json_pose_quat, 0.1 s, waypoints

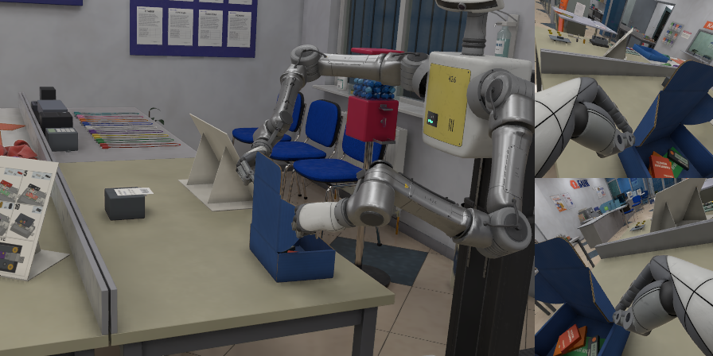R 640 -101 175, -16 80 -57, 98 19 0, 0, tips 17 42 134, 18 55 135, 7 47 73, -11 45 65. L 633 281 176, -13 -81 -58, -99 16 0, 0, tips 17 -42 134, 19 -55 135, 7 -47 73, -11 -44 65. Base. Camera 1156 1678 667, -28 -93 -25, -96 28 5
{"right": {"position": [0.640, -0.101, 0.175], "rotation": [0.356, -0.566, -0.684, -0.293], "gripper": 0.000, "thumb": [0.017, 0.042, 0.134], "index": [0.018, 0.055, 0.135], "middle": [0.007, 0.047, 0.073], "ring": [-0.011, 0.045, 0.065]}, "left": {"position": [0.633, 0.281, 0.176], "rotation": [0.350, 0.576, -0.675, 0.299], "gripper": 0.000, "thumb": [0.017, -0.042, 0.134], "index": [0.019, -0.055, 0.135], "middle": [0.007, -0.047, 0.073], "ring": [-0.011, -0.044, 0.065]}, "base": [0.000, 0.000, 0.000]}

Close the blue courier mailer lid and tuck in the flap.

{"right": {"position": [0.642, -0.099, 0.176], "rotation": [0.355, -0.563, -0.687, -0.292], "thumb": [0.018, 0.045, 0.133], "index": [0.019, 0.053, 0.134], "ring": [-0.011, 0.044, 0.065]}, "left": {"position": [0.635, 0.280, 0.176], "rotation": [0.355, 0.570, -0.679, 0.296], "thumb": [0.018, -0.044, 0.133], "index": [0.019, -0.053, 0.134], "middle": [0.007, -0.048, 0.072], "ring": [-0.011, -0.045, 0.065]}, "base": [0.000, 0.000, -0.001]}
